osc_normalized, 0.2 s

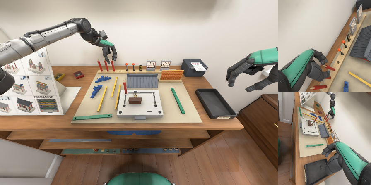R 419 -330 188, 2 1 -100, 64 77 2, 31, tips 15 24 124, 24 69 125, 6 70 125, -10 40 66, -21 39 60. L 740 175 106, 1 0 -100, -87 50 -1, 28, tips 15 -25 125, 23 -68 126, 7 -69 125, -10 -40 66, -21 -39 59. Base. Head 0 33. Camera 196 0 390, 68 0 -73, 0 -100 0

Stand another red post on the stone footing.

[0.000, 0.000, 0.000, 0.000, 0.000, 0.000, 0.36, 0.000, 0.000, 0.000, 0.000, 0.000, 0.000, 0.000, 0.000, 0.000, 0.000, 0.000, 0.000, 0.000, 0.000, 0.000, 0.001, 0.001, -0.083, 0.007, 0.007, 0.007, 0.42, 0.000, 0.000, 0.000, 0.000, 0.000, 0.000, 0.000, 0.000, 0.000, 0.000, 0.000, 0.000, 0.000, 0.000, 0.000, 0.000, 0.000, 0.000, 0.000, 0.000]
